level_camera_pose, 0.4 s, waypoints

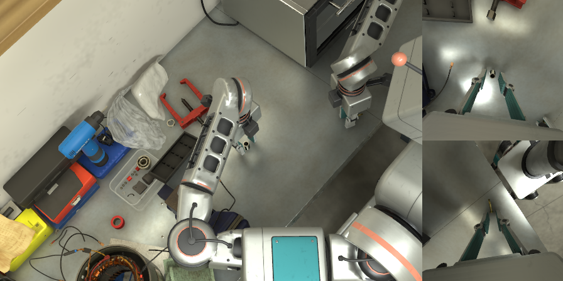R 122 1367 646, -1 100 1, 35 1 -94, 19. L -144 1354 589, 0 100 0, 69 0 72, 34. Camera 1387, -16 90 40, 99 17 0
R531842412499600501535501406019 L464839397500600500569500572034

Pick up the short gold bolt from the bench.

R531843412499600501535501406019 L464840397500600500569500572034
